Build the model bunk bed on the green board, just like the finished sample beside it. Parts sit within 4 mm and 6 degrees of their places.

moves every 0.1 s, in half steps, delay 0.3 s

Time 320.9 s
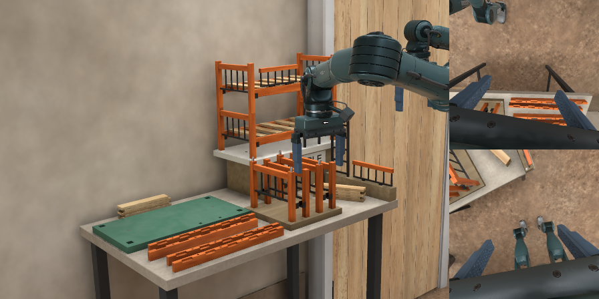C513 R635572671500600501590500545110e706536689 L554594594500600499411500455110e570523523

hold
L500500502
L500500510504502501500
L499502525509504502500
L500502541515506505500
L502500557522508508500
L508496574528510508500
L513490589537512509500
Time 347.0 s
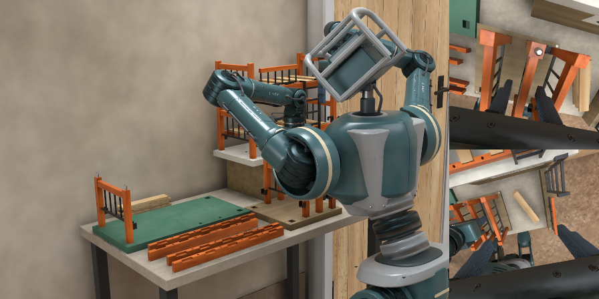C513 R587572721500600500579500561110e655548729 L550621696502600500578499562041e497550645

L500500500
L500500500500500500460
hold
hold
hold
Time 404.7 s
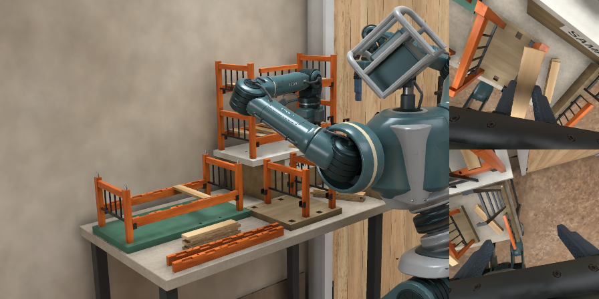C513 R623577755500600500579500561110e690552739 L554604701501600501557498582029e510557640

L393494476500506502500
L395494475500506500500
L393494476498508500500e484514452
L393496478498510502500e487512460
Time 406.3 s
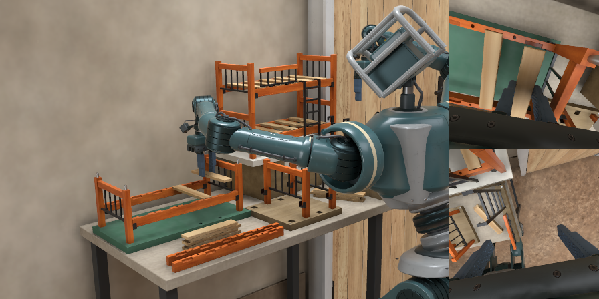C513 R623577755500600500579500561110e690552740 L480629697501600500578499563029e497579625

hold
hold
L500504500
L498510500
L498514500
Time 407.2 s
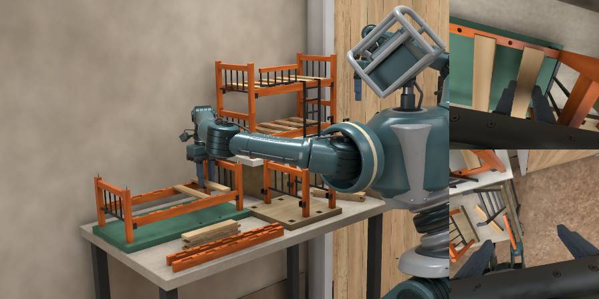C513 R623577755500600500579500561110e690552740 L480633697501600501578499562029e497581624

hold
hold
L500502500500500500511
hold
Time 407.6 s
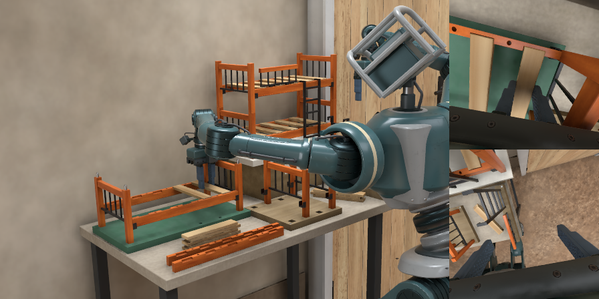C513 R623577755500600500579500561110e690552740 L480634697501600501578499562029e497581624

hold
hold
L500486500
L500460500
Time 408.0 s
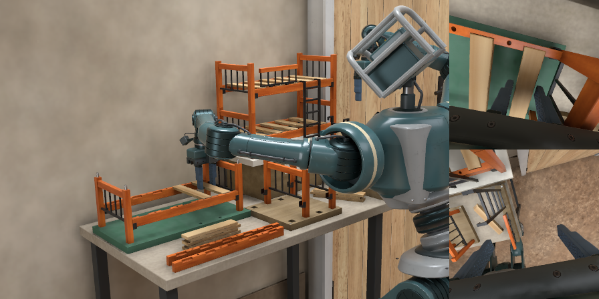C513 R623577755500600500579500561110e690552740 L480635697501600501578499562040e497582624

L503434497500498500500e506466499
L509414494500494500500
L523408485500486500504
L541416473498478500500
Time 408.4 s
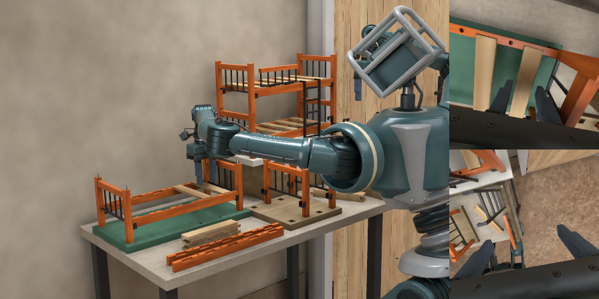C513 R623577755500600500579500561110e690552740 L481624697501600501577499563040e497578624

L563434470498476500500
L585458478500480500500
L598478487500488500500
L603488494500492498500
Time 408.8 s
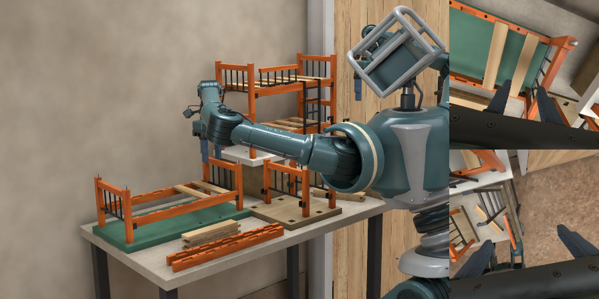C513 R623577755500600500579500561110e690552740 L492607692500600501567499574044e498570620

L604496500
L606500506500498500500e511480522
L605504512500498500500e515476532
L604504517500496498500
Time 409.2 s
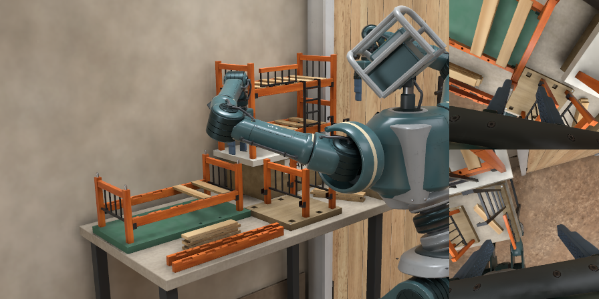C513 R623577755500600500579500561110e690552740 L515605691500600501563499578044e499567619

L603504521500496498500
L602506525
L602508529500496498500
L599510534
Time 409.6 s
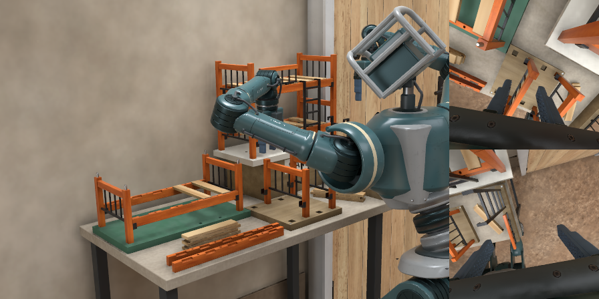C513 R623577755500600500579500561110e690552739 L535606695500600501561499579044e503562628

L596516537500496498500
L594524539500494498500
L589532544502492500500
L580542548502490500500e553500568
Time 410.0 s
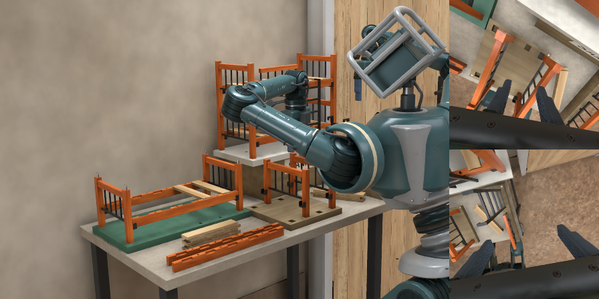C513 R623577755500600500579500561110e690552739 L559609704501600500558500582044e511559644

L572556548500488498500
L562568550500488498500
L549576549502488500500
L540584545502490500500
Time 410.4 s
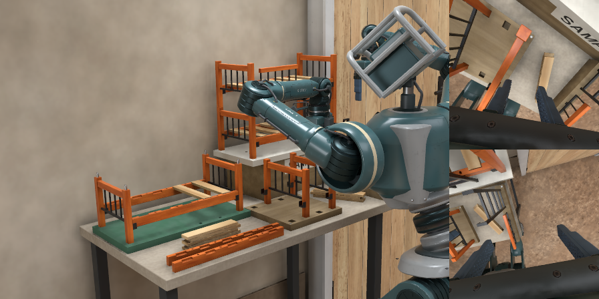C513 R623577755500600500579500561110e690552740 L575617713501600499552500586044e523560660

L529580533502492500500
L516570519
L506546507
L500520502
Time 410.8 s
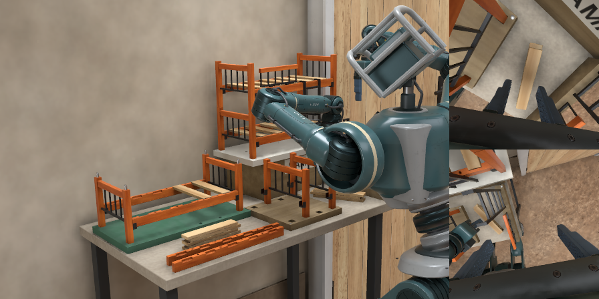C513 R623577755500600500579500561110e690552740 L584635722501600500545500589044e532568671

L500504500
hold
hold
hold
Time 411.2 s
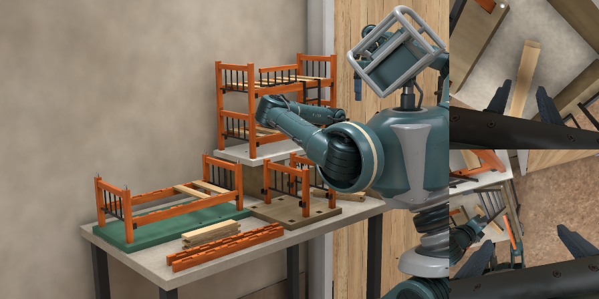C513 R623577755500600500579500561110e690552740 L585641723501600500545499590044e532571672

L500518500500498500500
L500534500
L500540500
L500536500
L500522500
hold
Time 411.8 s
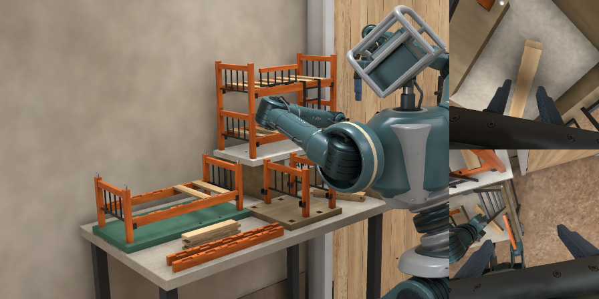C513 R623577755500600500579500561110e690552740 L585647723501600500544499590044e532574673

L500500500
L500500500500500500474
hold
hold
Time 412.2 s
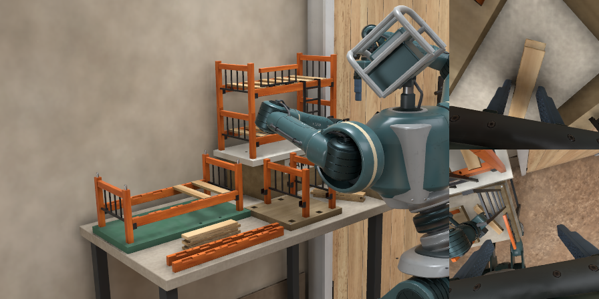C513 R623577755500600500579500561110e690552740 L585650723500600500544499590044e533575674

hold
hold
hold
L500496500
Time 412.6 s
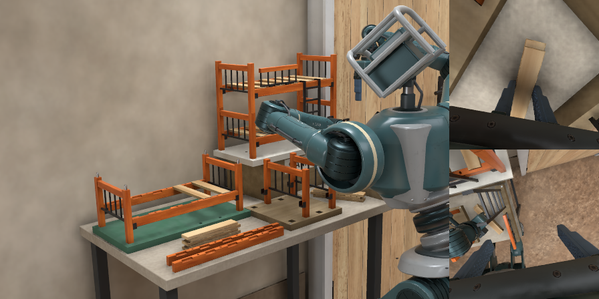C513 R623577755500600500579500561110e690552740 L585650723500600500544499590029e533575674

L500478500
L498456498
L492430491500502500500
L486410483
L480402472500504500500
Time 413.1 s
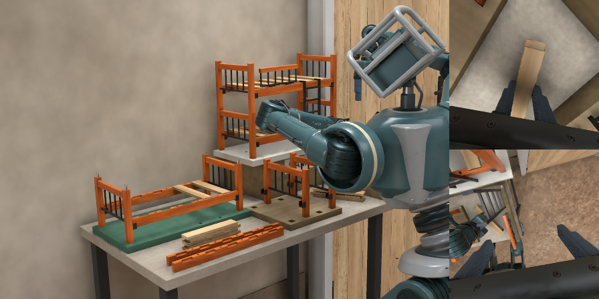C513 R623577755500600500579500561110e690552740 L585645723501600501544499590029e532573673

L472406465498506500500
L461410459498508500500
L452418455500508500500
L435432454500508500500
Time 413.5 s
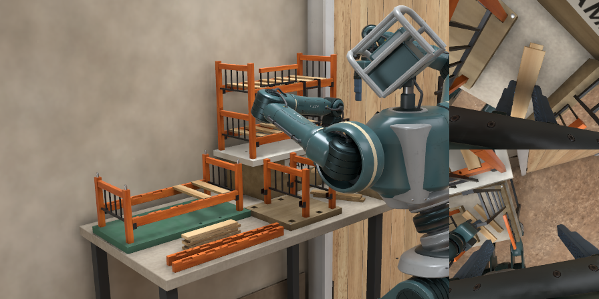C513 R623577755500600500579500561110e690552740 L580624717501600501547499589029e527563665

L421446455498510500500
L409460458498510500500
L403472459498508502500
L399482460498508502500
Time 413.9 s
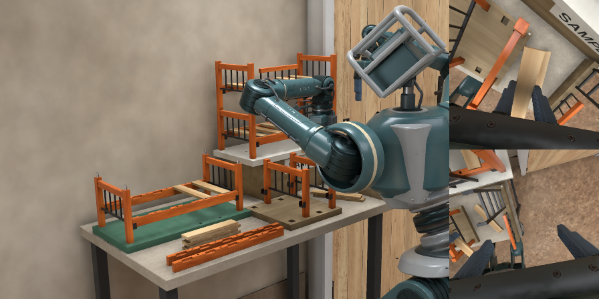C513 R623577755500600500579500561110e690552740 L569610709501600501552498586029e517557651

L398488464500508500500
L398492464500508500500e465516430
L398494464498510500500e471516431
L400494464498510502500
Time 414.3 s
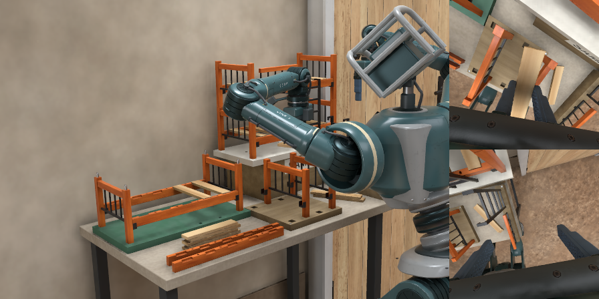C513 R623577755500600500579500561110e690552740 L545604698501600501558498581029e506560635

L398496464500510502500
L398498462500512500500
L398502462498512500500
L399508466498512502500
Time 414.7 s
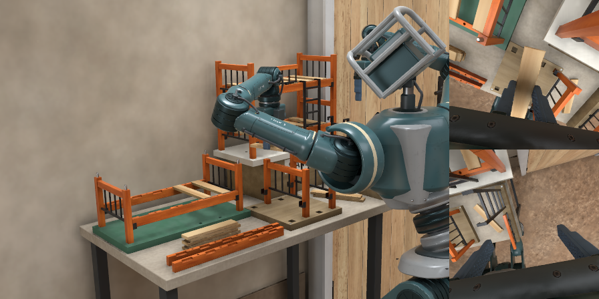C513 R623577755500600500579500561110e690552739 L526603691501600501564499577029e500565620

L398514471500510502500
L398524475500508500500
L399530478500508500500e495516477
L400536482
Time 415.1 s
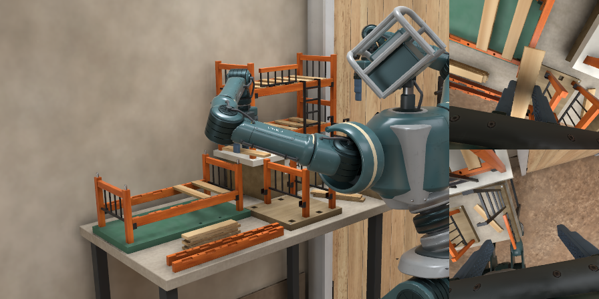C513 R623577755500600500579500561110e690552739 L503604683501600501570499571029e497570610

L401540488500504502500
L402546490
L404550492500502500500
L407554493500504500500
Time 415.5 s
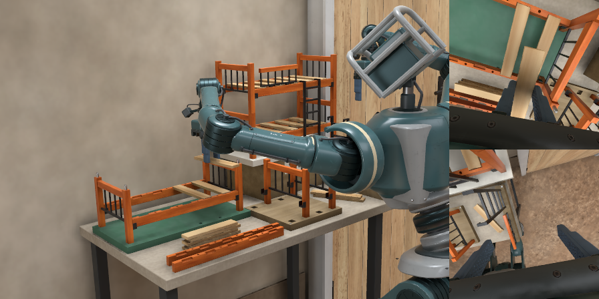C513 R623577755500600500579500561110e690552740 L478612678501600501574499567029e496575607

L415558496500506502500
L436556497500506502500
L459548500500508502500
L480528502
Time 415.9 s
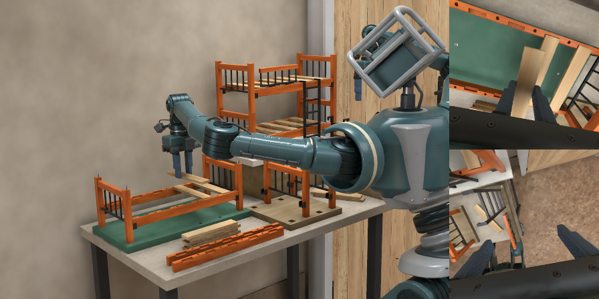C513 R623577755500600500579500561110e690552740 L458624675502600500576498565029e495579612

hold
hold
hold
L500504500
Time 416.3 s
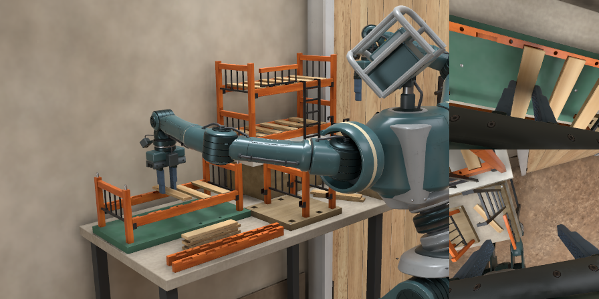C513 R623577755500600500579500561110e690552740 L452631675501600500578499562029e495582614

L502510500
L502514500
L500514500
L500514500
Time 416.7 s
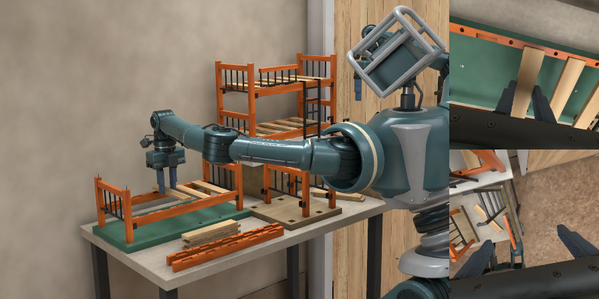C513 R623577755500600500579500561110e690552740 L452631675501600501578499563029e495582614

L500512500
hold
hold
hold
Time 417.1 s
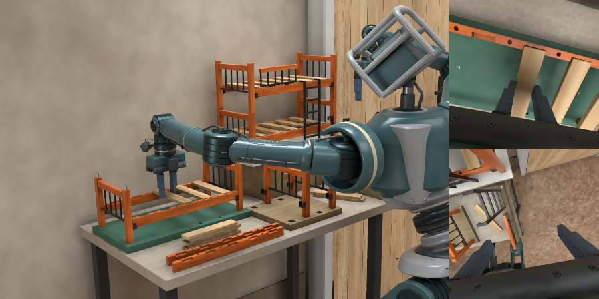C513 R623577755500600500579500561110e690552740 L452634675500600501578499563029e495583613

hold
L500504500500500500511
hold
hold
hold
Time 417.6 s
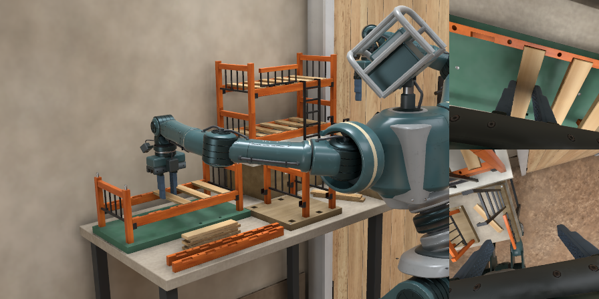C513 R623577755500600500579500561110e690552740 L452634675500600501578499563029e495583613

L500484502
L500460500
L507448496500492500500
L518456488500476500500
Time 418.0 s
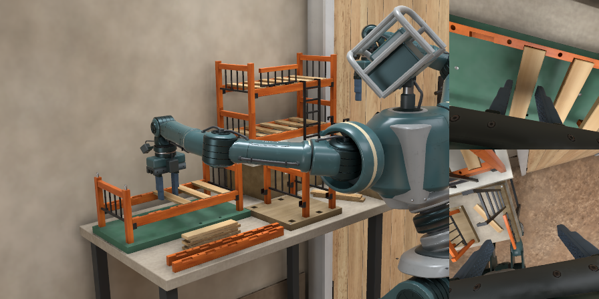C513 R623577755500600500579500561110e690552740 L452632675501600501578499563040e495583614

L531468481500466500500
L544480474498464500500e504488450
L558490465498464500500
L571500458500464500500
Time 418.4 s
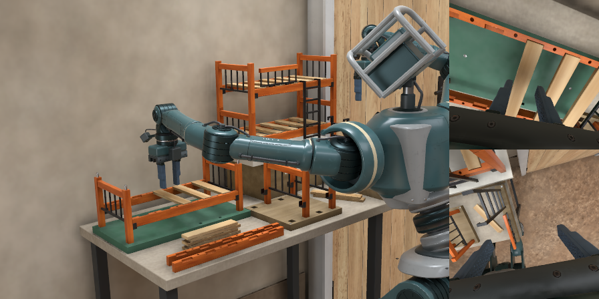C513 R623577755500600500579500561110e690552740 L457624672500600501565499576040e495580610

L578508453500464500500
L581514450500464500500
L577522457500464500500
L570532465500464498500
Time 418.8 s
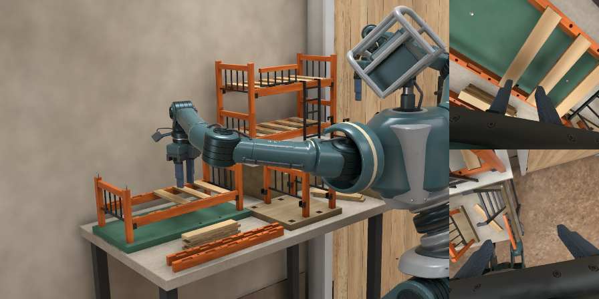C513 R623577755500600500579500561110e690552740 L474624663500600500542500591040e496581595

L560542473500466498500
L547548482500466498500
L534546489500468498500
L521538493500474500500
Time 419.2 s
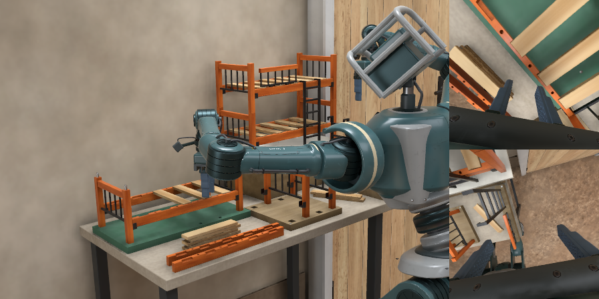C513 R623577755500600500579500561110e690552740 L488632656500600500516500599040e499585583

L509526496500484500500
L502512500
hold
L500500500500500500500
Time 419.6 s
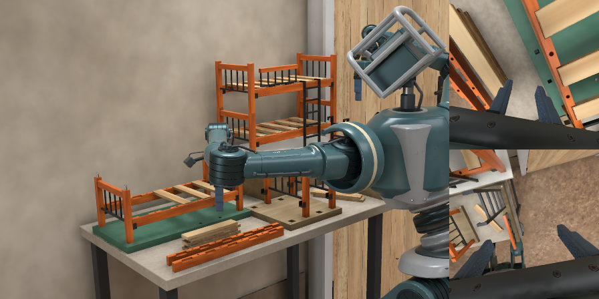C513 R623577755500600500579500561110e690552740 L492639654500600500499500600040e500587580

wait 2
R500498500 L500496500
R500490500e500488500 L500488500e500484500
R500476500e500476500 L500478500e500470500
R500466500e500464500 L500468500e500462500
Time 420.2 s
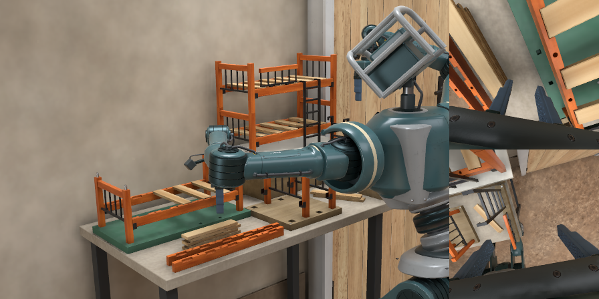C513 R623577755500600500579500561110e690552740 L492639654500600500499500600040e500587580

R500458500e500458500 L500458500e500460500
R500448500e498454498 L500448500e500456500
R500450500e498456498 L500450500e500456500
R500456500e500458500 L500456500e500460500
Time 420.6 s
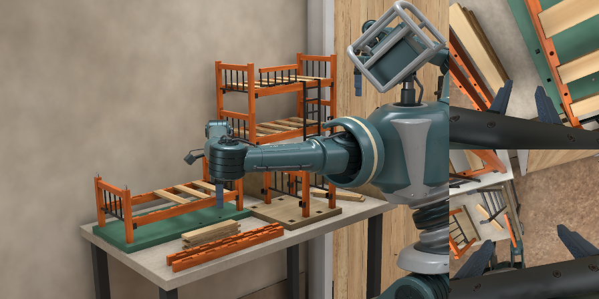C513 R623569755500600500579500561110e690545739 L492632655500600500499500600040e500579580

R500456500e500458500 L500458500e500458500
R500460500e500460500 L500460500e500458500
R500462500e500462500 L500460500e500460500
R500460500e500460500 L500460500e500460500
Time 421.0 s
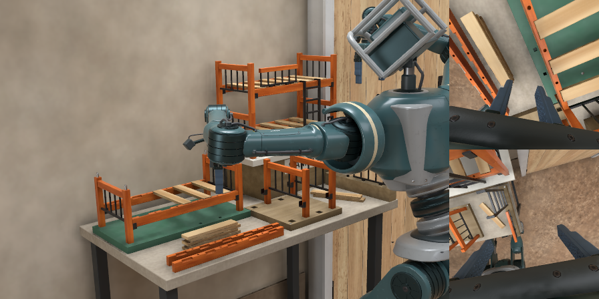C513 R623559755500600500579500561110e689535739 L492621654500600500499500600040e500570580

R500462500e502460500 L500462500e500460500
R500462500e502460500 L500462500e500460500
R500458500e500460500 L500458500e500460500
R500460500e500460500 L500460500e500462500
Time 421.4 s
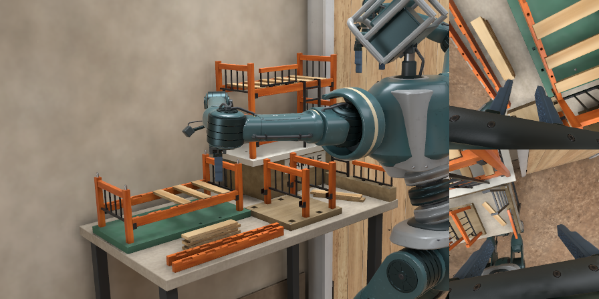C513 R623551755500600500579500561110e689526739 L492613654500600500499500600040e500561581

R500462500e500460500 L500462500e500460500
R500460500e500460500 L500462500e500460500
R500460500e500462500 L500460500e500460500
R500464500e500462500 L500462500e500462500
